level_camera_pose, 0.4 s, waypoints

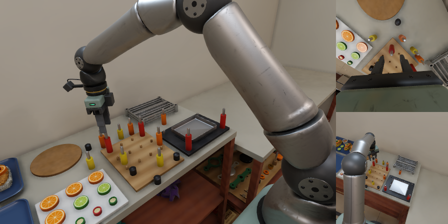R -235 348 576, 0 100 0, -1 0 100, 44. Base. Camera 471, -3 47 88, 100 5 0
R441587394500600500499500600044 B500500500

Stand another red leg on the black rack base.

R439588393500600500499500600044
